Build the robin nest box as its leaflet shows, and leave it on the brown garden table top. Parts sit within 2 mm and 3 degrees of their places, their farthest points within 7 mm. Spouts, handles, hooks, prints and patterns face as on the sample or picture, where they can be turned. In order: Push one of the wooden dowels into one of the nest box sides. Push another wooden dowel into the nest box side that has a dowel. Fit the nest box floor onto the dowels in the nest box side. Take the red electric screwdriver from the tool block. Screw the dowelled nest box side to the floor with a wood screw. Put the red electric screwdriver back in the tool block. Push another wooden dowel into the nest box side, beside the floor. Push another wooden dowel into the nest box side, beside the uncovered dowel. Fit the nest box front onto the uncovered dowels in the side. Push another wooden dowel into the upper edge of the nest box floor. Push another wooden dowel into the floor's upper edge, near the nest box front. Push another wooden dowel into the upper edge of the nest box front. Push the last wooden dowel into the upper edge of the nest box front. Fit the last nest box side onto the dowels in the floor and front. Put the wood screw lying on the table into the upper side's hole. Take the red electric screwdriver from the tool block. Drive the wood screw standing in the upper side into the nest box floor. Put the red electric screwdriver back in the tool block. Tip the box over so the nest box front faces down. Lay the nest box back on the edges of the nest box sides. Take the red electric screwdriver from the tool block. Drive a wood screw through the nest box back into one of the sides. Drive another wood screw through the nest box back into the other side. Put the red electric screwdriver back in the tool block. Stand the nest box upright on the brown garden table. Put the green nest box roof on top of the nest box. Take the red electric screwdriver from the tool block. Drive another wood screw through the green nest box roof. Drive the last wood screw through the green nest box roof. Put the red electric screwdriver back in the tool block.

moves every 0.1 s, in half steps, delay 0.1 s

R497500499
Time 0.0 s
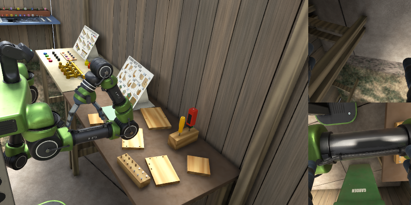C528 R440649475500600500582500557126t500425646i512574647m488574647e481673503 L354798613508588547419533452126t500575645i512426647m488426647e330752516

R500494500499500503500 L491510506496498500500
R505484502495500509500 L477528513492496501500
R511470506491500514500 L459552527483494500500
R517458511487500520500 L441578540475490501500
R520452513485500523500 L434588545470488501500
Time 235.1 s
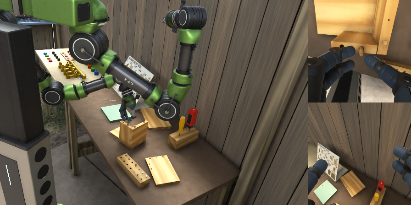C528 R532550523529533590595502469096t500443645i512556646m488556647e523618469 L481686541499600504574503433013t500516646i512485647m488486647e387650531

L487516520493500498500
L489530511
L493536503
L494538502t500498499
L494538502
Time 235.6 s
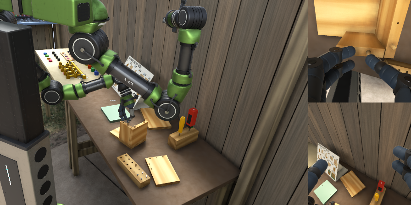C528 R532550523529533590595502468096t500443645i512556646m488556647e523618469 L479689544500600500574499433014t500517646i512485647m488486647e385651533

L494532502t500498499
Lt500498500
L493520503t500498500
hold
Lt500498501
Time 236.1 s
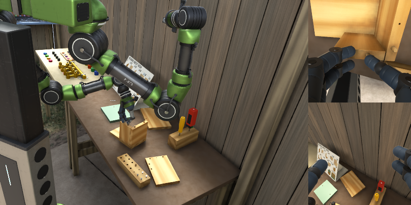C528 R532550523529533590595502468096t500443645i512556646m488556647e523618469 L480691544501600499574498433013t500516644i512485647m488486647e384651533

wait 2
L491498504
L492476501
L493456488503498501500t500498501
L497440465504498494500
L493450428507496484500
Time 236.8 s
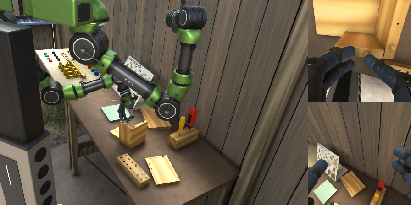C528 R532551524529533590595502469096t500443645i512556646m488556647e523618469 L479688544501600500574499433012t500515646i512485647m488486647e384652533

L489472395508494477500t500501500
L493502372510492477500
L503524366510492481500
L522544371506492489500
L541556379503494497500
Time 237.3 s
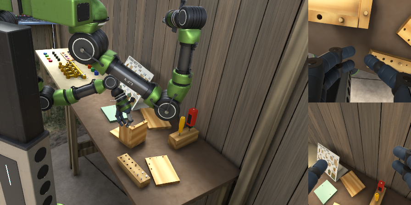C528 R532550523529533590595502468096t500443645i512556646m488556647e523618469 L480685524512599506577494436013t500515646i512485647m488486647e377656525

L554564386498496505500
L561566388495498510500
L562564383492498514500
L557562383491498514500
L546556392491498514500
